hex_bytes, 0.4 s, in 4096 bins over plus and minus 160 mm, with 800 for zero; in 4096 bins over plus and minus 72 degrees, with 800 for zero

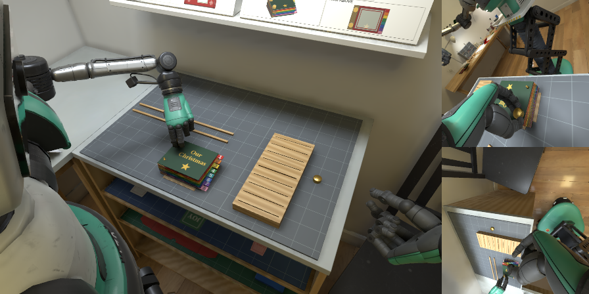R 239 430 280, -43 13 90, 9 99 -10, 6, tips 15 32 124, 15 63 126, 7 44 74, -10 40 66, -21 39 60. L -162 596 624, 1 100 -1, -25 1 97, 15, tips 16 -31 124, 24 -62 125, 6 -61 125, -10 -40 60, -21 -39 54. Base. Camera 667, -4 71 70, 100 6 0

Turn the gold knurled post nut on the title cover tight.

800800800800800800EED8008008008008008008008008008008008008008008007F27FD7F67FB805CB5FD77FE85D81A80C7D48068017DB8058037FA7FB7F78017EC800800800
